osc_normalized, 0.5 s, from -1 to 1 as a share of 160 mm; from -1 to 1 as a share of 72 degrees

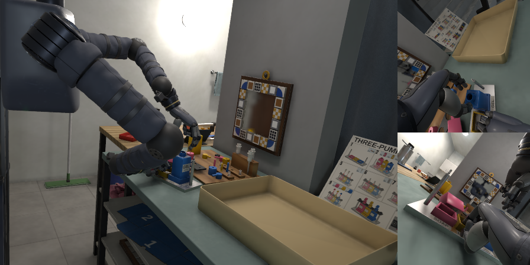R 444 88 20, 60 31 -74, 66 34 68, 0, tips 21 44 80, 17 51 125, 6 44 75, -10 40 66, -22 39 60. L 493 24 151, 0 0 -100, -87 49 0, 39, tips 15 -20 125, 23 -74 125, 6 -74 125, -10 -40 66, -22 -39 59. Base. Camera 91 -1023 456, 39 89 -22, 92 -37 12

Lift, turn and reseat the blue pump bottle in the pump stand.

[0.000, 0.000, 0.000, 0.000, 0.000, 0.000, 1.00, 0.000, 0.000, 0.000, 0.000, 0.000, 0.000, 0.000, 0.000, 0.000, 0.000, 0.000, 0.000, 0.000, 0.000, 0.000, -0.001, 0.002, -0.156, 0.000, 0.000, 0.000, 0.19, 0.000, 0.000, 0.000, 0.000, 0.000, 0.000, 0.000, 0.000, 0.000, 0.000, 0.000, 0.000, 0.000, 0.000, 0.000, 0.000, 0.000, 0.000]
